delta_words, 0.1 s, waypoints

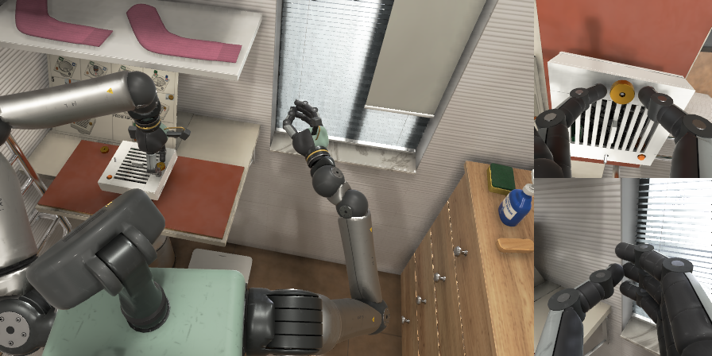R 97 714 817, -28 -10 95, 96 -7 28, 0, tips 0 -8 144, 23 2 146, 0 6 147, -23 2 146. L -270 819 713, 0 100 1, -7 0 -100, 32, tips 0 25 145, 23 -102 129, 0 -24 147, -23 -102 129. Base. Camera 944, 2 77 63, 100 -2 0

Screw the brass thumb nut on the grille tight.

R right 0 tipaway 0t500502499i500499500m500496498r500499500 L right 1 near 1 close 5t500496500i500500500m500504500r500501501 B500500500
